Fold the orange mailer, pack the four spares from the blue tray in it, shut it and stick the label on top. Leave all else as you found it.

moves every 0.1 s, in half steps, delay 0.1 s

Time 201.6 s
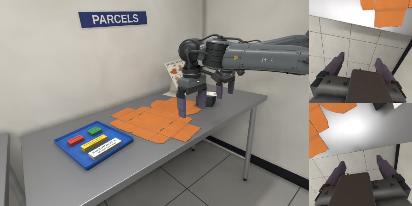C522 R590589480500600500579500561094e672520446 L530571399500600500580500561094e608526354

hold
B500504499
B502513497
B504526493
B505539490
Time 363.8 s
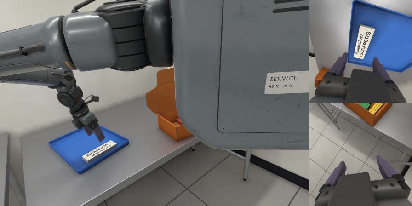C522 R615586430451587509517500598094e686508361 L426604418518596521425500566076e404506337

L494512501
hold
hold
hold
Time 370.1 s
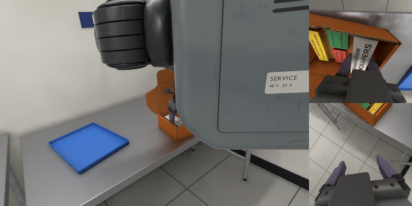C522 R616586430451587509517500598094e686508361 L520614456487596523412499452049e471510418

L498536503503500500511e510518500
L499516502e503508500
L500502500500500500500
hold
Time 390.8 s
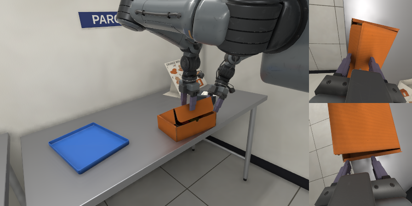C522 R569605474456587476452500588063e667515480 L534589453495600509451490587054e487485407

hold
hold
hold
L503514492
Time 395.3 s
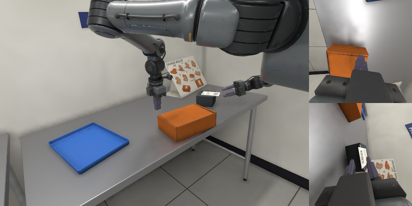C522 R604603533403524504477403512036e692537467 L497589454498599514451486586000e471488384

R480500507
R495498504
hold
R500498500
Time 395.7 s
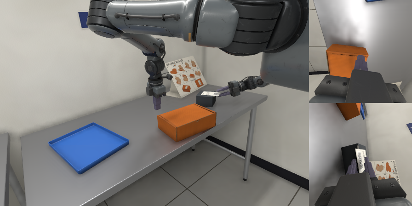C522 R598604534403524504477404512010e687538468 L497589454498599514451486586000e471488384

hold
hold
R500502500500500500500
hold
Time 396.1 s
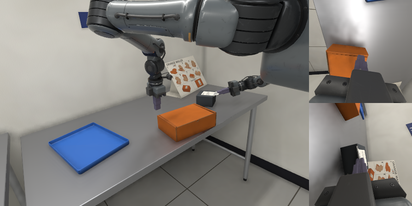C522 R598603534403523504477403512000e687538468 L497589454498599514451486586000e471488384

hold
R500496500
R501488498
R505472496
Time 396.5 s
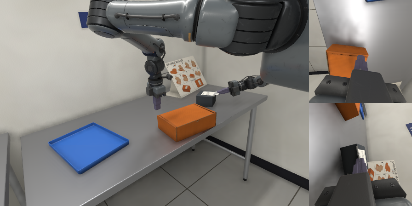C522 R598602534403523504477403512000e688537468 L497589454498599514451486586000e471488384

R512460494
R528444486
R538432476500502500500
R522436459498508499500
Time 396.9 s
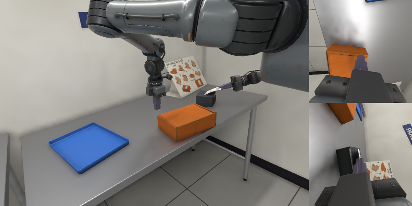C522 R603590531403524505477403512000e700528467 L497588454498599514451486586000e471488384

R491452440497514498500e565448477
R457474427497518498500
R438492423497518498500
R431500419497518498500
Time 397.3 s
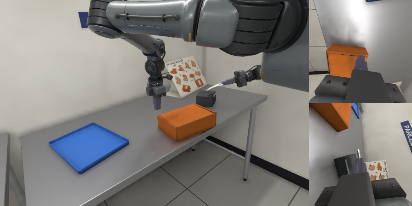C522 R596584516405526517477404517000e710521463 L497589454498599514451486586000e471488384

R432500421497518498500
R432500421497518498500e485514506
R431500422497520498500
R432500425497520498500
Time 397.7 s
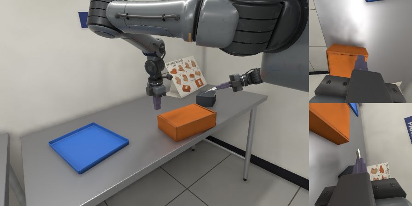C522 R581584498409529530478405523000e708525463 L497589454498599514451486586000e471488384

R431500422497520498500
R432500421497518498500
R432500421497518498500e432552513
R433500423498520496500e417558510
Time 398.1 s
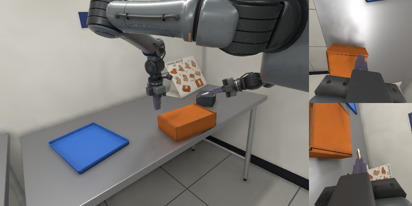C522 R566583481415531542480406528000e696535466 L497589454497599514451486586000e471488384

R430502424498520496500e406568501
R426504429497516498500e396572491
R421508435498514499500e389568483
R414510447e387554479
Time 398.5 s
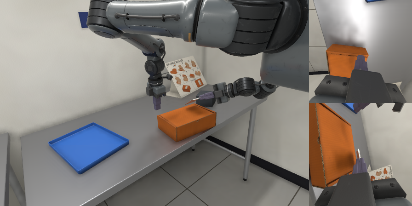C522 R549584465421534552482407532000e673550464 L497589454497599514451486586000e471488384

R414512462e403536481
R446508481
R485502493
R503500500498500499500
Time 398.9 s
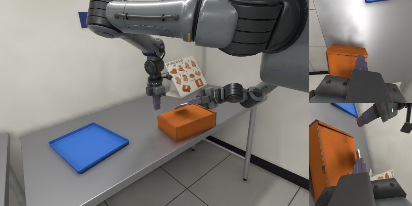C522 R537586460422533553482407532000e660555462 L497588454497599514451486586000e471488384

hold
R499500502500500500500
R500506500 L505502504
R505528494495500496500 L531510521
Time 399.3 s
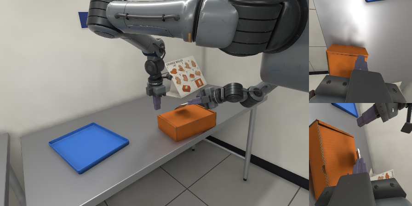C522 R537586460422534552482407533000e660555462 L498589454498599514451486586000e471488385

R508550486489500494500 L558520539
R511552486489500494500 L571524549
R508546486489500494500 L572524550
R506532489494500495500 L571524549
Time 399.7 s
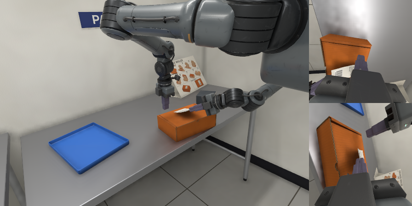C522 R539596457423540550478411539000e661558459 L510593463498599514451486586000e476490395

R503520492 L570526546501502498500e548510562
R502512497 L570532543e551514559
L564536539e548524552
R501500498 L539534522e531526531
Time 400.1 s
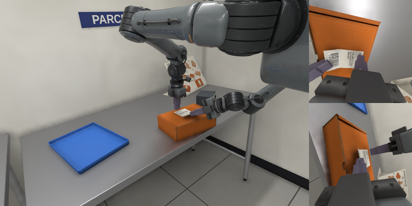C522 R539600456424542549477412541000e662560458 L525599473498599514452487587000e487494409

Re498494503 L512526507
L498514499
L498510499
hold
